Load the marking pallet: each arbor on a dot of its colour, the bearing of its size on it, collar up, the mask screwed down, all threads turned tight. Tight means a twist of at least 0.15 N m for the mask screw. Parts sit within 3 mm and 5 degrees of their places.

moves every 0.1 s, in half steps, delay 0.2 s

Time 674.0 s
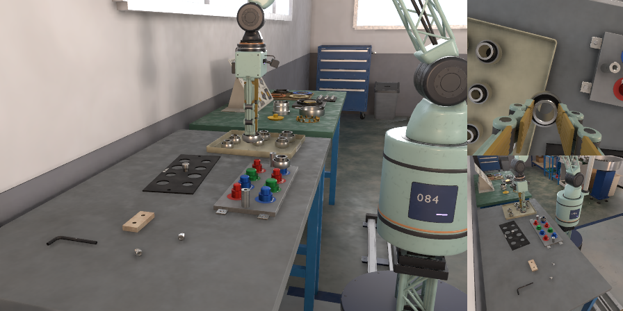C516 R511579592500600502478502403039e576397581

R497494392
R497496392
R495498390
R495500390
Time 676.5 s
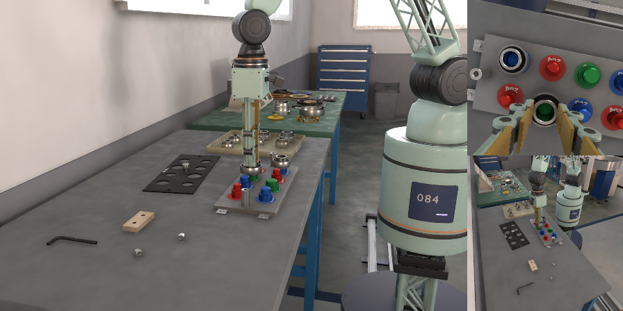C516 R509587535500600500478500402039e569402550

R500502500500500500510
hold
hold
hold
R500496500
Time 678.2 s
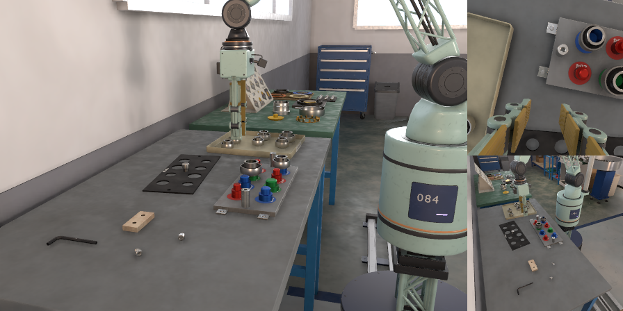C516 R500578576500600498478498402049e571399572

R475520612
R476522610
R476526607
R478526600
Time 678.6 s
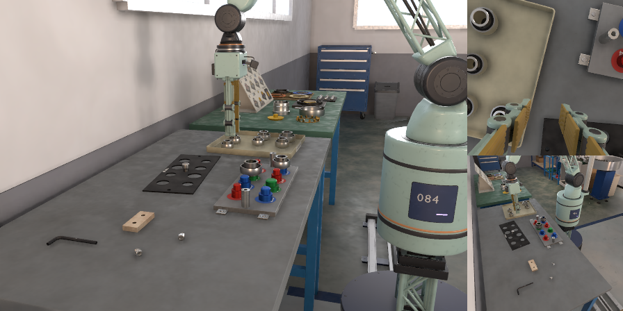C516 R495581599501600498478498403049e566403585

R481528577
R488526550
R494516524
hold
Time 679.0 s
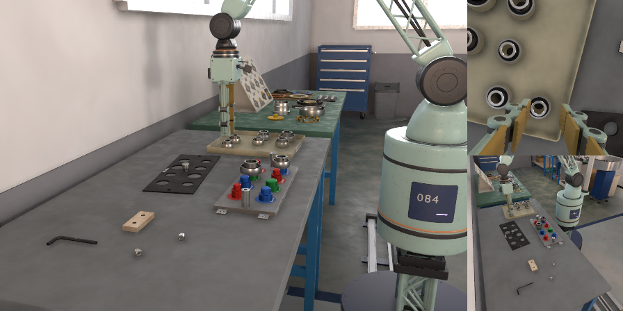C516 R491587617501600498478498403049e561409597

hold
hold
R502514499
R502526499
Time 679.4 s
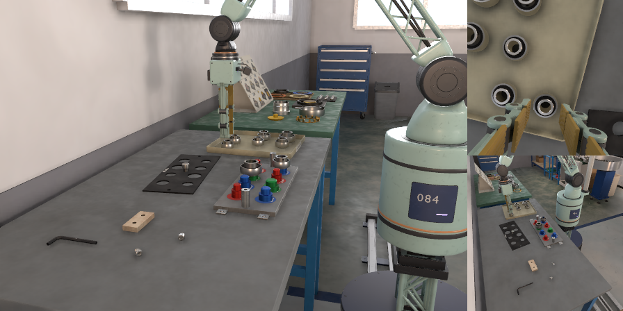C516 R491588619500600500478500402049e559410598

R502532499
R500526500
R500516500
hold
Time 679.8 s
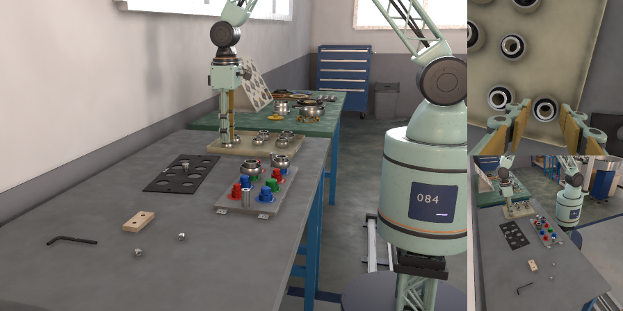C516 R491593619500600500478500402049e557412599

hold
hold
hold
hold
hold
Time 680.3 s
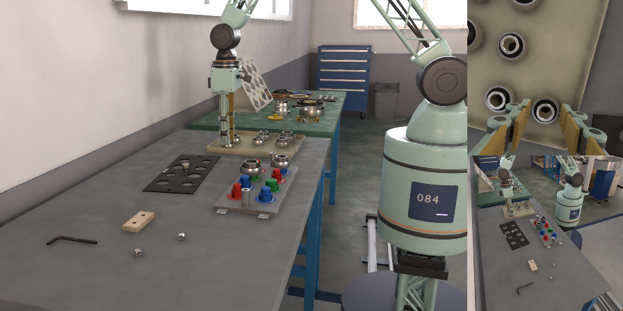C516 R491594619500600500478500402049e555413599

R500498500
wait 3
R500500500500500500460
R500500500500500500460
R500500500500500500460
hold
R500500500500500500461
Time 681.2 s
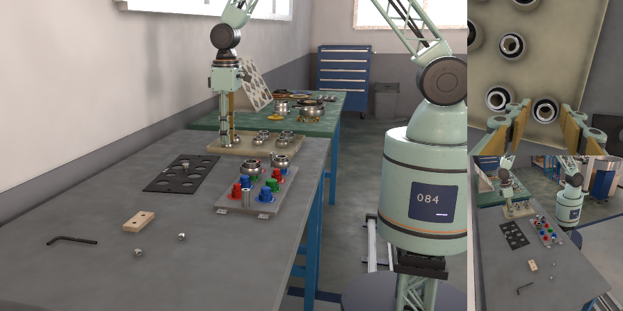C516 R491594619500600500478500402049e556413599

hold
R499496498
R500478497
R504454489
